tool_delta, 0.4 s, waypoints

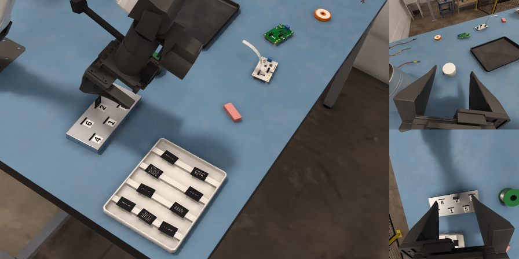R -69 823 798, -28 95 13, 44 0 90, 75. L 188 812 1334, 61 45 -66, -79 29 -54, 75. Camera 919, 11 76 64, 99 -15 0

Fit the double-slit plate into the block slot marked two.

R516500486500491500500 L500500500
